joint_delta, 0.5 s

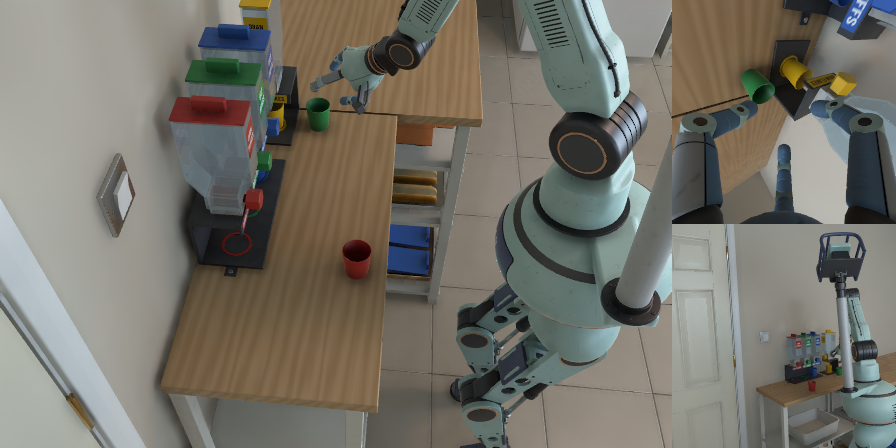R joints 33 21 131 -10 -23 4, 447 -287 989, 61 -36 -70, 65 -26 71, 68, tips 0 -42 146, 37 21 146, -36 21 147. Torso joints 302. Base. Camera 317 843 1878, 7 -64 -76, -99 -10 -1

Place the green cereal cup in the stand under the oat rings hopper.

R537679494499262516501t500500500i500500500m500500500 B500500500
